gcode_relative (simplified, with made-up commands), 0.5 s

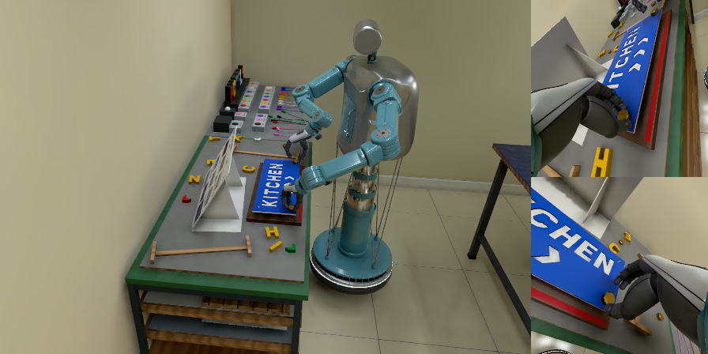R 377 87 921, 0 -1 -100, 94 -34 0, 41, tips 15 19 124, 23 74 125, 6 75 125. L 449 469 895, 2 -2 -100, -58 82 -3, 18, tips 17 -32 124, 24 -65 125, 5 -64 124. Base. Camera 687 1811 1820, -8 -86 -50, -100 8 2

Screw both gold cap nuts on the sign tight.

T1 G91 G1 X0.0 Y0.0 Z0.0 A0.0 B0.0 C0.0 S40.9
T2 G91 G1 X-0.2 Y0.3 Z0.7 A0.0 B-0.2 C-40.8 S3.3
